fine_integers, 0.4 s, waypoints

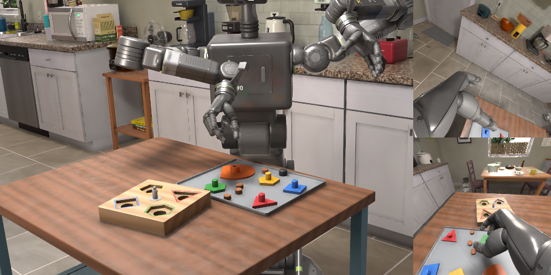R 482 -27 151, 46 41 -79, 70 -71 4, 18, tips 15 24 124, 16 70 126, 6 44 74, -10 40 66, -22 39 60. L 394 333 340, 79 -30 -53, -11 -93 36, 96, tips 15 12 123, 21 -106 124, 4 -106 125, -13 -107 122, -28 -104 102. Base. Camera 1944 170 595, -94 -17 -29, -16 99 -6
48214,-2650,15131,-25726,-10685,-9003,1783,1548,2380,12442,1557,6958,12564,632,4368,7442,-987,4020,6613,-2170,3946,5972,39357,33333,33989,24579,990,12531,9600,1501,1195,12310,2111,-10564,12424,399,-10617,12530,-1256,-10691,12154,-2815,-10436,10223,0,0,0

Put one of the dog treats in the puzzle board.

48631,-2074,4985,-25726,-10688,-9006,1777,1536,2402,12440,1539,6984,12566,604,4366,7494,-992,4003,6661,-2134,3975,5945,39339,33319,33997,24581,980,12547,9600,1499,1194,12310,2111,-10562,12425,399,-10616,12531,-1257,-10692,12153,-2816,-10435,10223,-8,19,-1
